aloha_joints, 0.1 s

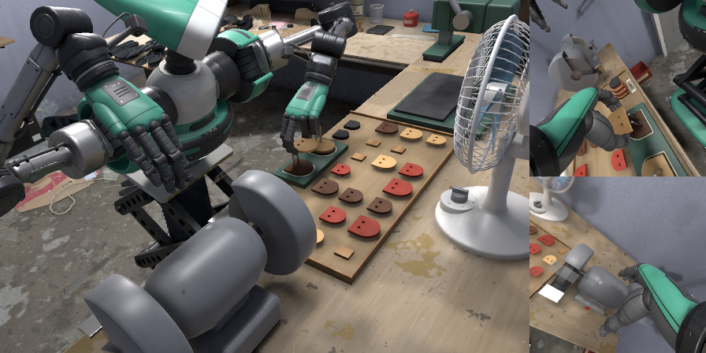R joints 144 78 -77 109 -84 105 -149, 421 -347 290, -1 0 -100, 100 0 -1, 96, tips 15 -12 123, 21 106 124, 4 106 125, -13 107 122, -28 104 102. L joints 124 58 -90 124 123 -63 -25, 383 57 104, 0 -2 -100, -1 100 -2, 52, tips 15 -12 124, 24 -79 125, 7 -79 125, -10 -43 56, -22 -42 51. Torso joints 156. Base. Camera 919 -663 637, -56 61 -57, 78 62 -11
[2.158, 1.015, -1.574, 2.172, 2.152, -1.094, -0.430, 0.54, 0.015, -0.012, 0.124, 0.024, -0.079, 0.125, 0.007, -0.079, 0.125, -0.010, -0.043, 0.056, -0.022, -0.042, 0.051, 2.513, 1.369, -1.348, 1.901, -1.466, 1.833, -2.596, 1.00, 0.015, -0.012, 0.123, 0.021, 0.106, 0.124, 0.004, 0.106, 0.125, -0.013, 0.107, 0.122, -0.028, 0.104, 0.102, 0.156, 0.000, 0.000, 0.000]

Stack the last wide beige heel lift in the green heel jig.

[2.161, 1.041, -1.564, 2.230, 2.144, -1.083, -0.395, 0.38, 0.016, -0.026, 0.122, 0.023, -0.070, 0.124, 0.006, -0.072, 0.123, -0.010, -0.044, 0.055, -0.021, -0.042, 0.051, 2.513, 1.370, -1.348, 1.902, -1.466, 1.833, -2.595, 1.00, 0.015, -0.012, 0.123, 0.021, 0.106, 0.124, 0.004, 0.106, 0.125, -0.013, 0.107, 0.122, -0.028, 0.104, 0.102, 0.156, 0.000, 0.000, 0.000]
